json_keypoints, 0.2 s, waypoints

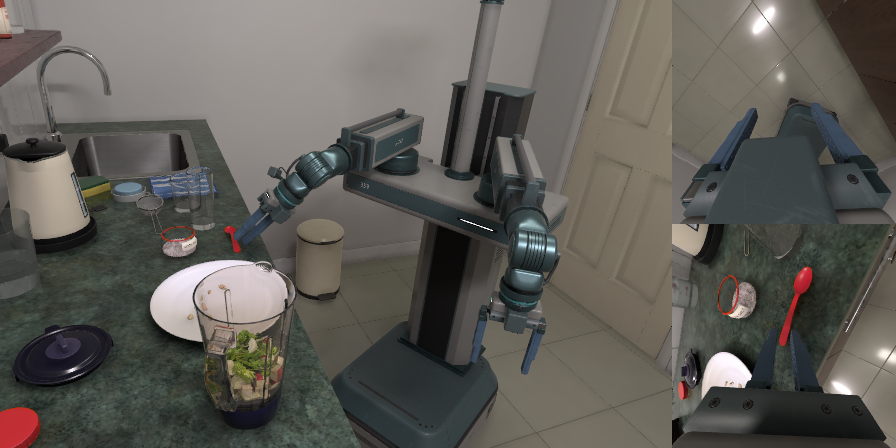R 603 -233 938, 47 -49 -73, -78 14 -60, 19. L 500 377 874, 0 0 -100, 41 -91 0, 80. Camera 1231 541 1471, -70 -55 -44, -64 77 6
{"right": {"points": [545.9, -173.5, 1026.3, 617.7, -235.3, 950.2, 587.3, -229.7, 926.8]}, "left": {"points": [500.0, 377.4, 994.4, 520.6, 331.4, 874.6, 479.7, 422.6, 874.2]}}

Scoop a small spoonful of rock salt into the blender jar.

{"right": {"points": [572.3, -158.4, 1026.5, 626.7, -238.0, 951.0, 584.8, -227.7, 926.3]}, "left": {"points": [500.1, 377.7, 994.1, 520.7, 331.6, 874.3, 479.7, 422.8, 873.9]}}
